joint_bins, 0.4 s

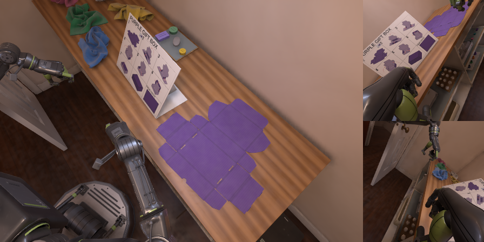R joints 102 57 -90 116 110 -50 -14, 428 -103 886, 7 17 -98, 35 92 18, 27, tips 16 18 107, 16 76 107, 6 44 74, -10 40 66, -22 39 60. L joints 65 60 -39 97 96 -81 -17, 498 280 891, 4 -10 -99, -65 75 -10, 27, tips 16 -18 107, 16 -76 107, 6 -43 74, -10 -40 66, -22 -39 60. Torso joints 227. Base. Camera 308 -488 1666, 38 25 -89, 55 -83 0

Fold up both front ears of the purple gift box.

128 128 128 128 128 128 128 73 128 128 128 128 128 128 128 128 128 128 128 128 128 128 128 129 111 131 107 151 111 75 73 128 128 128 128 128 128 128 128 128 128 128 128 128 128 128 128 128 128 128
